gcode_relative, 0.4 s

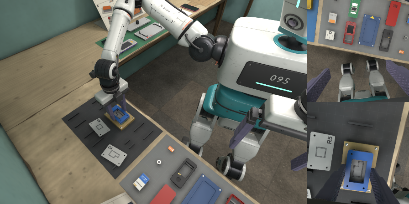R 271 -518 41, 0 0 -100, -94 34 0, 55. L 373 -17 286, 0 0 -100, 0 -100 0, 128. Base. Camera 618 -199 681, -57 -24 -78, -38 92 0

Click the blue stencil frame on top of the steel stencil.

T1 G91 G1 X-0.3 Y-0.1 Z-6.9 A0.0 B0.0 C0.0 S42.2
